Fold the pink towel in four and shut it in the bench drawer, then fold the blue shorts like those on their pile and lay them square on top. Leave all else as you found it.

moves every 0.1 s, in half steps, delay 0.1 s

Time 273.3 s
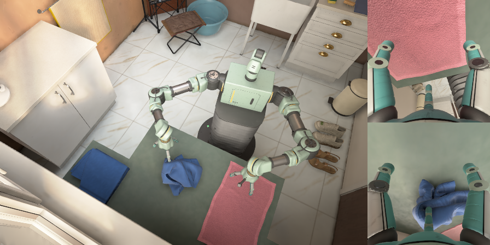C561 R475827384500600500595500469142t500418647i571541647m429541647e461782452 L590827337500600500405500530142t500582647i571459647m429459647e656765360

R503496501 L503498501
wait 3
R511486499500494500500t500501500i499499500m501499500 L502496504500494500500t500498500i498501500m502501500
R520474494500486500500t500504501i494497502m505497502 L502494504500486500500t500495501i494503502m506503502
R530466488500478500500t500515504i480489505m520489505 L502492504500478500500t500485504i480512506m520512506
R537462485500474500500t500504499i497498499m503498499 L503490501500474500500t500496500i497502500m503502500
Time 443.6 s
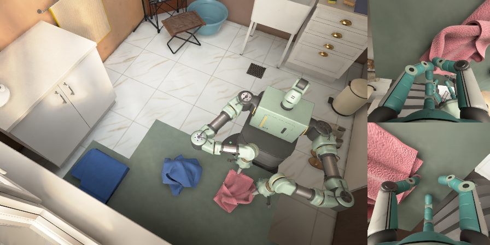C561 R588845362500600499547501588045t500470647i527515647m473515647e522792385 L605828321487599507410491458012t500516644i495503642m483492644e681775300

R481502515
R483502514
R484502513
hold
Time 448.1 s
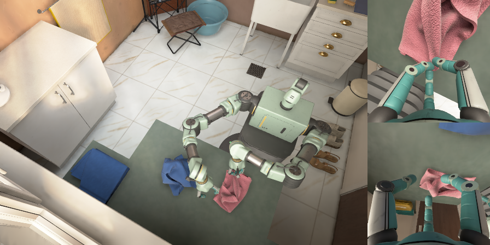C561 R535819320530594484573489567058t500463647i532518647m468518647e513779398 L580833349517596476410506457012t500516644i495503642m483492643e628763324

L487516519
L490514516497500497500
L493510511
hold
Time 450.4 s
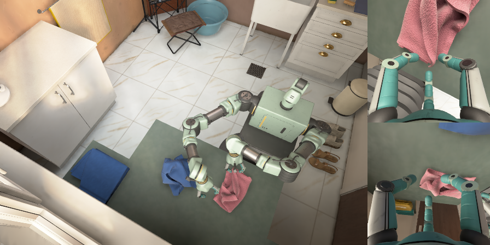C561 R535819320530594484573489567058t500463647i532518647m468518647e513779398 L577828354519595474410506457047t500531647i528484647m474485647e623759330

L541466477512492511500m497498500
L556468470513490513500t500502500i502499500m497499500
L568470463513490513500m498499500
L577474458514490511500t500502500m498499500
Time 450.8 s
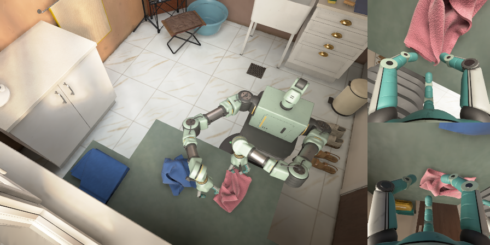C561 R535819319530594484573489567058t500463647i532518647m468518647e513779397 L583822351513597481412503453053t500534646i530483646m470483646e634759320

L582480455514490511500
L582484455514490511500
L577490455512488511500
L573494459509488508500t500501500i501499500
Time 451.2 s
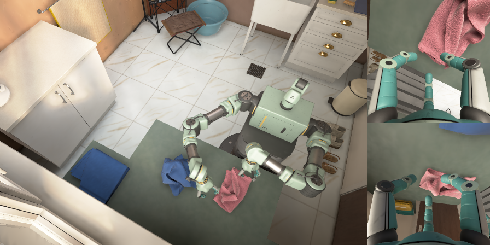C561 R535819319530594484573489567058t500463647i532518647m468518647e513779398 L594820344508599489414502449056t500536647i531482647m469482646e647760312

L570498459507486505500
L567498459505486503500
L565498460504486505500
L564498458503486503500m499499500
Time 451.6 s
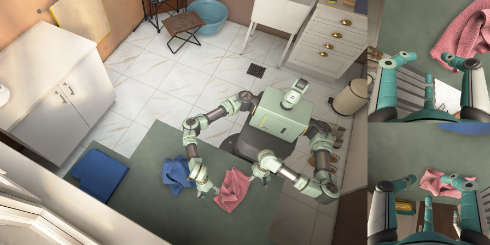C561 R535819320530594484573489567058t500463647i532518647m468518647e513779398 L606819337505600494418500442057t500537647i531482647m469482646e666763304

L563500460503486503500
L561500458504486502500
L560502459504486502500
L558502461503488503500t500501500i501500500
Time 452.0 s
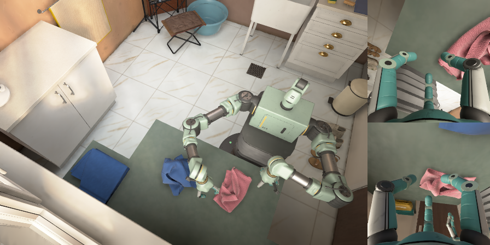C561 R535819319530594484573489567058t500463647i532518647m468518647e513779398 L615819331503600496422500437058t500537647i532482647m468481646e675764302

L555504463503488503500e572520493
L551504464503488503500
L546504468503490503500
L542504469503490503500
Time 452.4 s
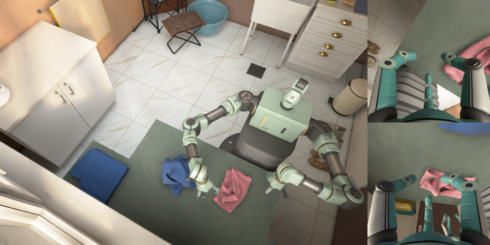C561 R535819319530594484573489567058t500463647i532518647m468518647e513780398 L624820324501600498427500431059t500537647i532482647m468481646e690767301

L539504471503492503500
L534504475501492502500
L524502485
hold
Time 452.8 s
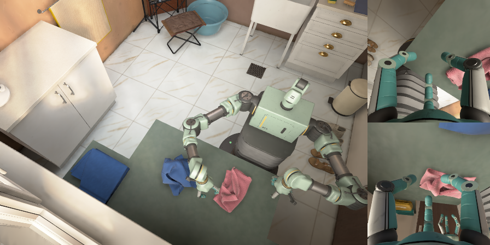C561 R535819319530594484573489567058t500463647i532518647m468518647e513780398 L630821319500600500431500428059t500537647i532482647m468481646e698768301

hold
L503498500
hold
hold
R513494500501502502500 L501498502
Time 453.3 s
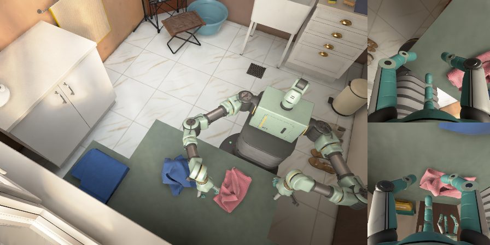C561 R535819319530594484573489567058t500463647i532518647m468518647e513779398 L631822319500600500431500427059t500537647i532482647m468481646e699768301

R526490500504504505500
R539488497506506508500
R549488497507508512500e519490469
R555488494509508514500e524490463
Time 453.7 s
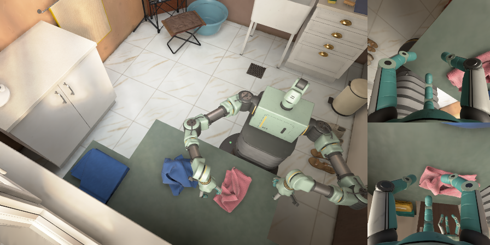C561 R540818319526595485575489565058t500463647i532518647m468518647e514778395 L631822319500600500431500427059t500537647i532482647m468481646e699768301

R560488495510508515500
R563490492510510515500
R566492493510510515500
R569494493511510517500
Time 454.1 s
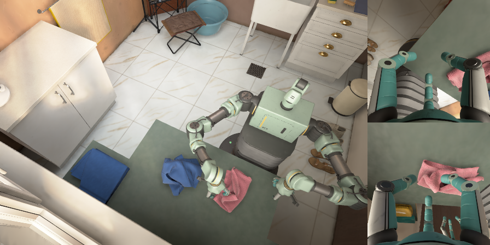C561 R548817318519598489579492561058t500463647i532518647m468518647e517776391 L631822319500600500431500427059t500537647i532482647m468481646e699768301

R569494493513510516500
R569498493510510515500
R566502493509508514500
R563506492507506512500
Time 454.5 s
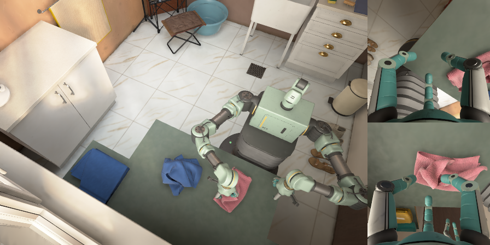C561 R560817316509599495583496556058t500463647i532518647m468518647e525772381 L631822318500600500431500427059t500537647i532482647m468481646e699768301

R559510493506506511500
R556514496505504509500
R550518495505504509500
R546518496503502507500
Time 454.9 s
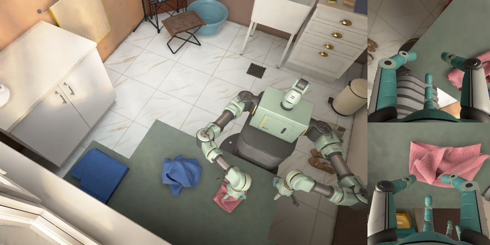C561 R569819315503600498585499553058t500463647i532518647m468518647e531772375 L631822318500600500431500427059t500537647i532482647m468481646e699768301

R539516497505502506500
R526510500503502503500
hold
R504500502
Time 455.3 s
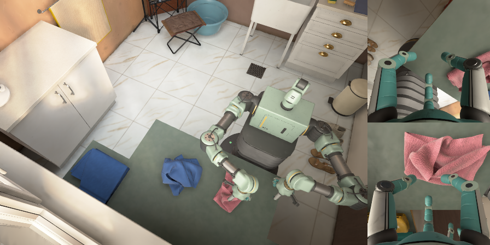C561 R573821314500600500585500552058t500463647i532518647m468518647e535772372 L631822318500600500431500427059t500537647i532482647m468481646e699768301

hold
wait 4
R495498504
hold
hold
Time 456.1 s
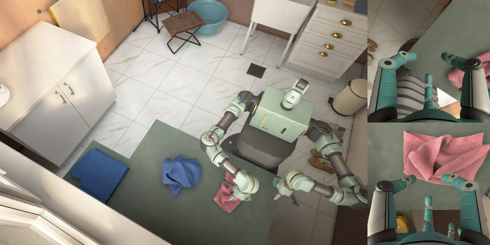C561 R574821314500600500585500552058t500463647i532518647m468518647e535773372 L631822318500600500431500427059t500537647i532482647m468481646e699768301

R498498504
hold
hold
R500504503
R501510502
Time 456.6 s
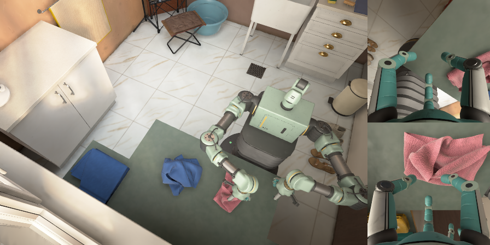C561 R573821314500600500585500552058t500463647i532518647m468518647e534773372 L631822318500600500431500427059t500537647i532482647m468481646e699768301

R501518502
R500522500t500501500i499500500
R500528500
R500530500i498499500m502499500
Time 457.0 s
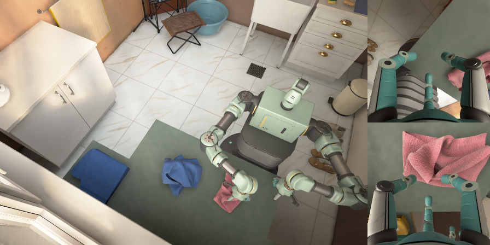C561 R573824314500600500585500552058t500463647i532518647m468518647e534774372 L631822318500600500431500427059t500537647i532482647m468481646e699768301

R501532502i499500500m501500500
R503532500t500501500
R503532500
R502530499
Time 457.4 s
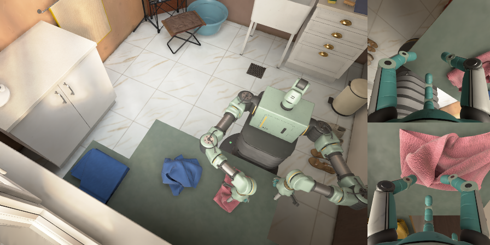C561 R573831314500600500585500552055t500464647i531518647m469518647e534779372 L631822318500600500431500427059t500537647i532482647m468481646e699768301

R500524500
R498518501
R500512503
hold
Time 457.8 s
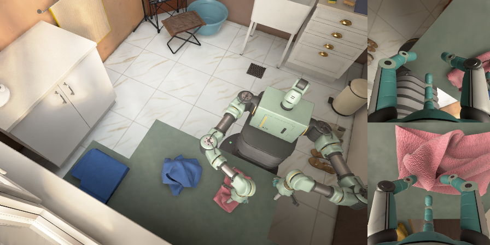C561 R573835313500600500585500552055t500464647i531518647m469518647e534781372 L631822318500600500431500427059t500537647i532482647m468481646e699768301

hold
Rt500504500i496497500m504497500
Rt500505500m505497500
Rt500505500i495497500
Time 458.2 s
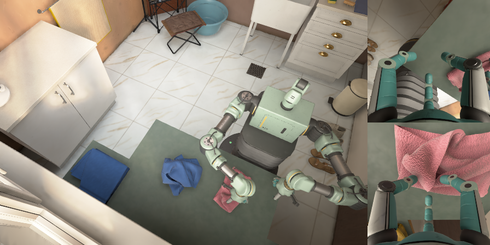C561 R573835313500600500585500552051t500466647i529517647m471517647e534782372 L631822318500600500431500427059t500537647i532482647m468481646e699768301

Rt500505500i495497500m505497500
Rt500505500i495497500m505497500
Rt500505500i495497500m505497500
Rt500505500i495497500m505497500
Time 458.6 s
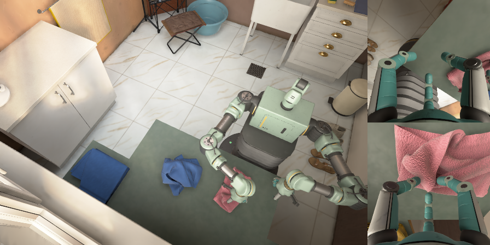C561 R573835313500600500585500552038t500473647i524514647m476514647e534782372 L631822318500600500431500427059t500537647i532482647m468481646e699768301

Rt500505500i495497500m505497500
Rt500505500i495497500m505497500
Rt500505500i495497500m505497500
Rt500505500i495497500m505497500
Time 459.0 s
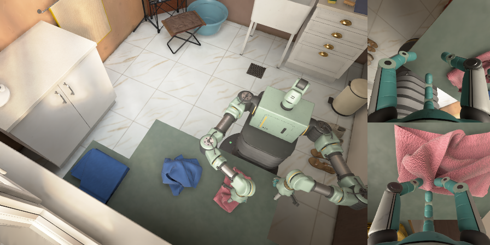C561 R573835313500600500585500552026t500479647i518510647m482510647e534782372 L631822318500600500431500427059t500537647i532482647m468481646e699768301

Rt500505500i495497500m505497500
Rt500505500i495497500m505497500
Rt500505500i494497500m505497500
Rt500505500i494497499m506497499
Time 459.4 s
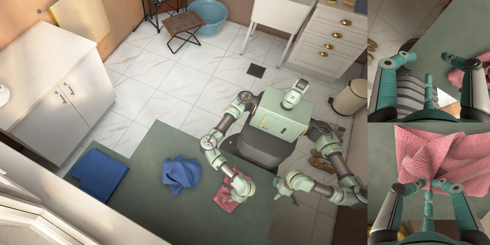C561 R573835313500600500585500552014t500485647i513507647m487507647e534782372 L631822318500600500431500427059t500537647i532482647m468481646e699768301

Rt500506500i494496499m506497499
Rt500506499i494496499m506497499
Rt500507499i493496499m505497500
Rt500503498i497498498m506496499
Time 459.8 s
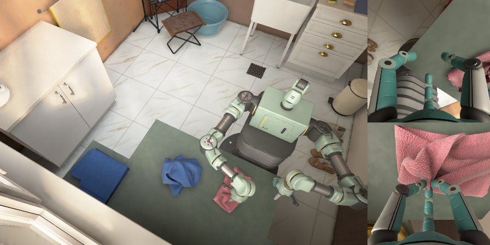C561 R573835313500600500585500552007t500488648i510506649m491505648e534782372 L631822318500600500431500427059t500537647i532482647m468481646e699768301

Rm507496498
Rt500505498i494496497m505497498
Rt500516492i480488488m517490488
Rt500526485i468481476m529483476
Rt500532478i461477464m536479464
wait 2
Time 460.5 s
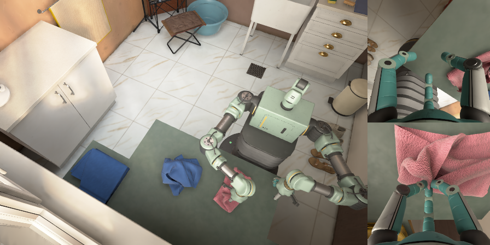C561 R573835313500600500585500552003t500490647i509505648m494504648e534782372 L631822318500600500431500427059t500537647i532482647m468481646e699768301

R496488501499500498500
R491480502499500496500
R488470502497500493500
R487466503497500490500
R484464503496500488500e484500513
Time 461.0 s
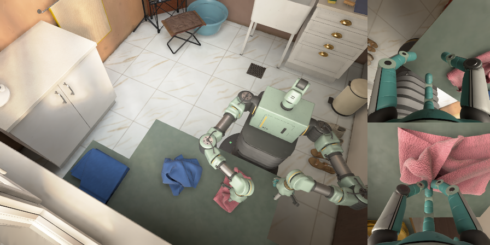C561 R572831313503600499585498552003t500490647i509506648m494504648e533780373 L631822318500600500431500427059t500537647i532482647m468481646e699768301

R480464504496500488500
R477468503496500488500
R475472505496500488500
R473480504496500485500
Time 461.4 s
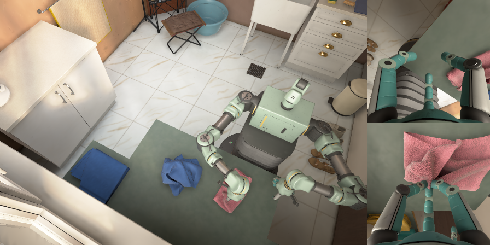C561 R569827313509600497585494553003t500490647i509506648m494504648e530780375 L631822318500600500431500427059t500537647i532482647m468481646e699768301

R470486504495500484500
R468494505494500479500
R464496503492500478500
R463498505492500478500
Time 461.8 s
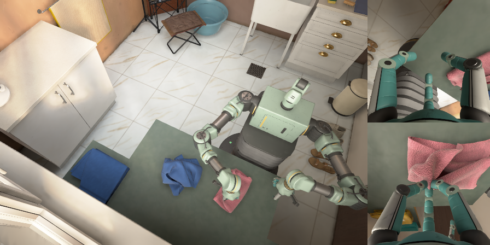C561 R564825314520598493584487553003t500490647i509506648m494504648e525783381 L631822318500600500431500427059t500537647i532482647m468481646e699768301

R460498504492500478500
R458498506492500478500
R458498506491500476500
R458498506491500476500
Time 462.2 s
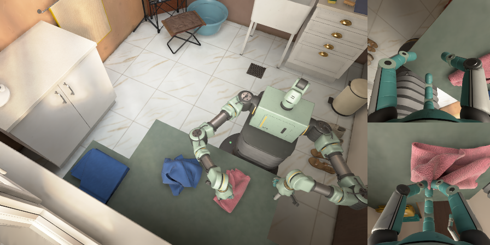C561 R558825314532594489582479554002t500490647i509506648m494504648e521786386 L631822318500600500431500427059t500537647i532482647m468481646e699768301

R459500507492500478500
R462500507492500478500
R464504509492500478500
R466510509492500478500
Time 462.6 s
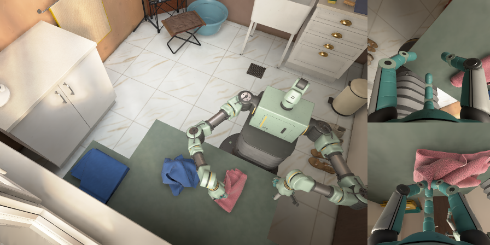C561 R552825314542590486579472555002t500490647i509506648m494504648e518789390 L631822318500600500431500427059t500537647i532482647m468481646e699768301

R468514508494500479500
R471518508493502482500
R472520507493502482500
R475522507495500484500
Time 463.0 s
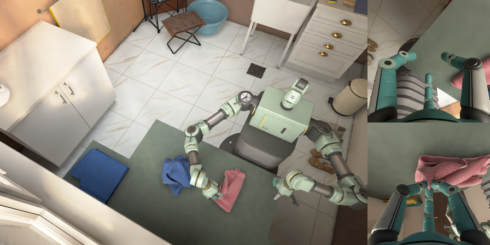C561 R548828315552584483575465556002t500490647i509506648m494505648e516794394 L631822319500600500431500427059t500537647i532482647m468481646e699768301

R476522509495500484500
R481520508496500485500
R483516508496500488500
R489510506
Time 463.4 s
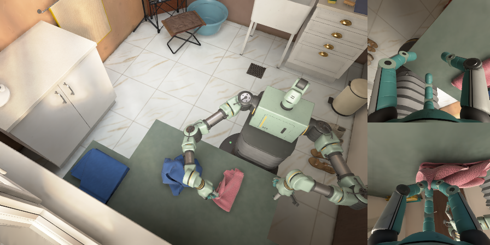C561 R544831316559578480572460557002t500491647i509506648m494505648e515798397 L631822319500600500431500427059t500537647i532482647m468481646e699768301

hold
hold
R501498502
hold
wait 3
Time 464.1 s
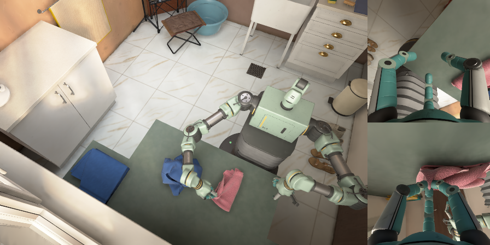C561 R543833317561577480571459557002t500491647i509506648m494505648e515799398 L631822319500600500431500427059t500537647i532482647m468481646e699768301

R504496502
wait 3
R498502501
R494508502
R487514503
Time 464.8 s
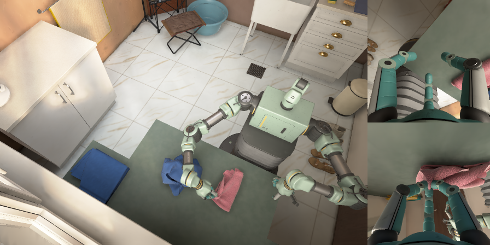C561 R543833316561577479571459557002t500491647i509506648m494505648e515799398 L631822319500600500431500427059t500537647i532482647m468481646e699768301

R483516504
R480518504
R480518504
R483516501
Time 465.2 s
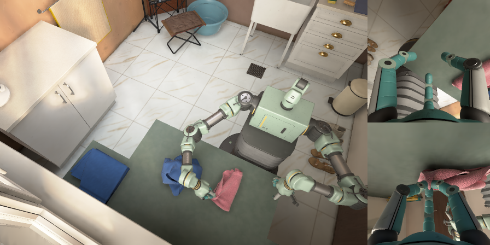C561 R540836317561577480571459557002t500491647i509506648m494505648e515800398 L631822319500600500431500427059t500537647i532482647m468481646e699768301

R486514501t500529480i463478465m535479465
Rt500518488i474484478m523485478
Rt500494497i500499494m498500494
Rt500478500i519510499m479511499
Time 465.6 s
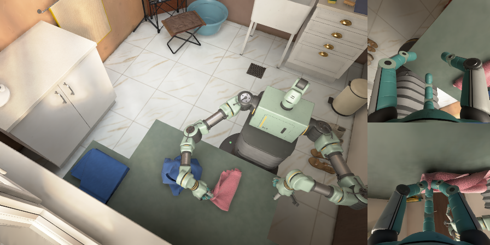C561 R538838317561577480571459557003t500490646i509506648m494505648e515800398 L631822319500600500431500427059t500537647i532482647m468481646e699768301

Rt500474501i523512500m475513500
Rt500478502i523512501m475514502
Rt500492500i510505500m489506500
Rt500499500i502501500m497502500
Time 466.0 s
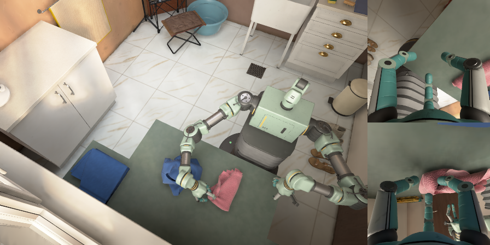C561 R537838317561577480571459557050t500466647i528516647m472516647e515800398 L631822319500600500431500427059t500537647i532482647m468481646e699768301

R500494503t500501500i499500500
R491486505
R482474509t500499500i501501500m499500500
R472464513
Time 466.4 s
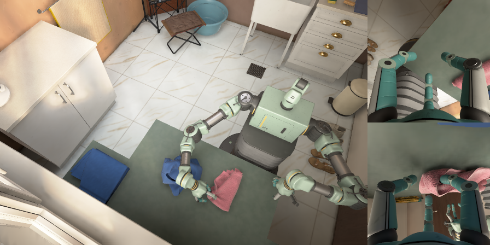C561 R537838317561577480571459557055t500464647i531518646m469518646e515800398 L631822319500600500431500427059t500537647i532482647m468481646e699768301

R467456514t500498500i502501500m498501500
R470452514501500502500
R476450512502498506500
R486450509503494516500
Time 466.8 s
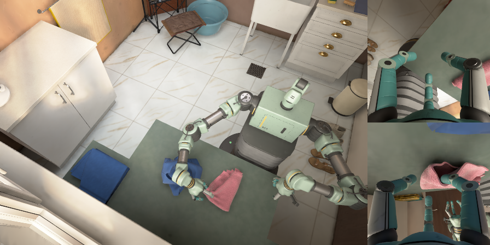C561 R532832318561577480571459557059t500463647i532519647m468518646e513796399 L631822319500600500431500427059t500537647i532482647m468481646e699768301

R492452506503490526500
R498452504504488533500
R503454503505488535500
R503458503505488535500
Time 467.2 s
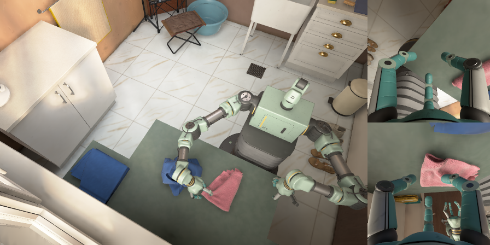C561 R530825319552583483573466559059t500462647i533519647m467519646e513788398 L631822319500600500431500427059t500537647i532482647m468481646e699768301

R504462502505488535500
R501468502504488533500
R504472502504490530500
R503476503504492527500
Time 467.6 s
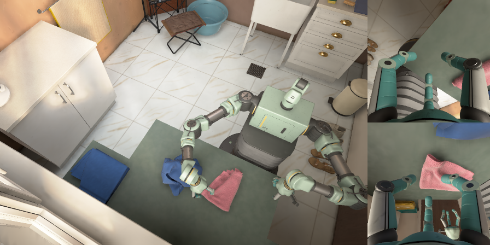C561 R529819320537592488574479564059t500462647i533519647m467519646e514780395 L631822319500600500431500427059t500537647i532482647m468481646e699768301

R504482502503492523500
R504486502
hold
hold
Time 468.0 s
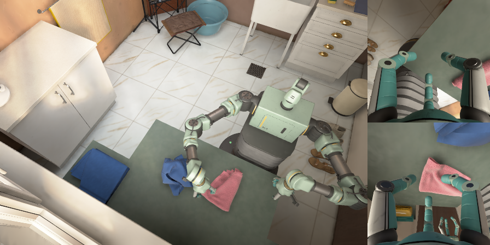C561 R529817320524597492574487567059t500462647i533519647m467519646e515774394 L631822319500600500431500427059t500537647i532482647m468481646e699768301

hold
hold
B499503495
B497508485
B495514473
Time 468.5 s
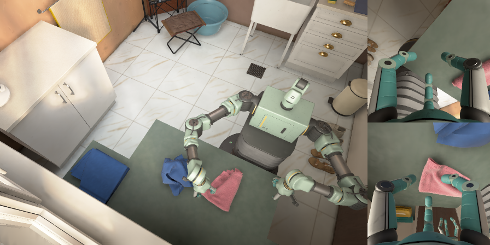C561 R529816321524597492574488566059t500462647i533519647m467519646e516774394 L631822319500600500431500428059t500537647i532482647m468481646e699768301

R504496502 B493519462
B491524452
B489529443
B488533436
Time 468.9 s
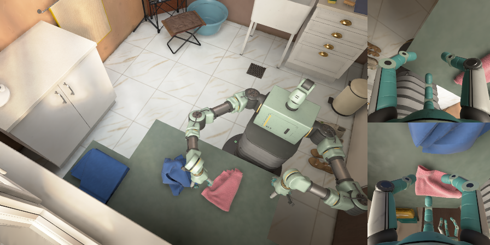C561 R526816336522597488582488556059t500462647i533519647m467519646e523774411 L627821320500600500421500438059t500537647i532482647m468481646e691768293

B487537429
B487540423
B486542418
B486543416
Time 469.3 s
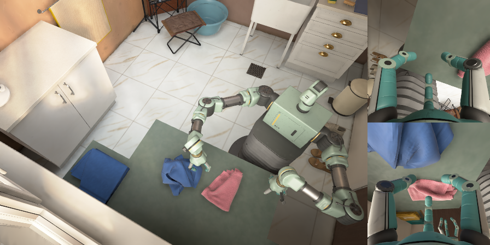C561 R526816356520597484591488539059t500462647i533519647m467519646e534774428 L622821322500600499411500454059t500537647i532482647m468481646e682768285

B486543416
B486543417
B486542419
B487540423
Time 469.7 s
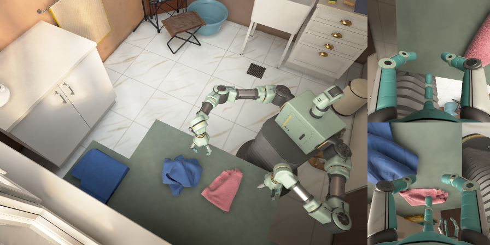C561 R532816386515597480598488514059t500462647i533519647m467519646e562774454 L615822327500600500402500479059t500537647i532482647m468481646e661768275

B488536429
B489533436
L500498502 B490529444
B491524453
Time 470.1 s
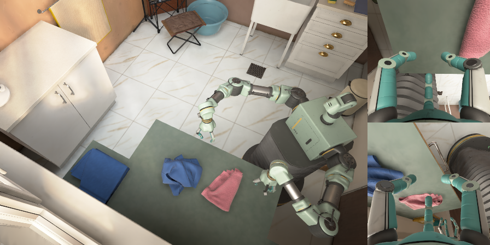C561 R539816402511597478599488497059t500462647i533519647m467519646e579774464 L612822331500600500400500496059t500537647i532482647m468481646e650768272

B493518463
B495513474
B497508485
hold
